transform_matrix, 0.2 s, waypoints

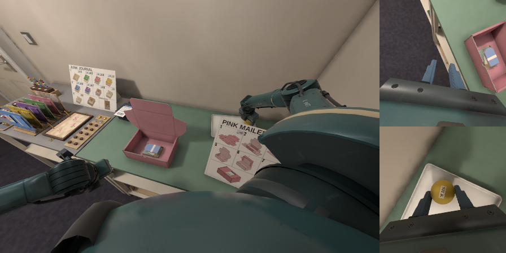R 392 -707 51, -2 -46 -89, -100 5 0, 54. L 443 128 168, 48 6 -87, 9 -100 -1, 30. Base. Head -33 46. Camera 97 -44 633, 58 -38 -72, -55 -84 0
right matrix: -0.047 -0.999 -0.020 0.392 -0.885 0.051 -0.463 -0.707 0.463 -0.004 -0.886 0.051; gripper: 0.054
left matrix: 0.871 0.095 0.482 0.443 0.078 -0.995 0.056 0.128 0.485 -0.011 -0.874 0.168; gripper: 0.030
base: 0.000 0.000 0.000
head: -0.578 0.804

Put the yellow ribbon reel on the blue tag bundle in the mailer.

right matrix: -0.039 -0.999 -0.016 0.402 -0.885 0.042 -0.463 -0.674 0.463 -0.004 -0.886 0.094; gripper: 0.047
left matrix: 0.871 0.095 0.483 0.442 0.078 -0.995 0.055 0.128 0.486 -0.010 -0.874 0.168
head: -0.576 0.804
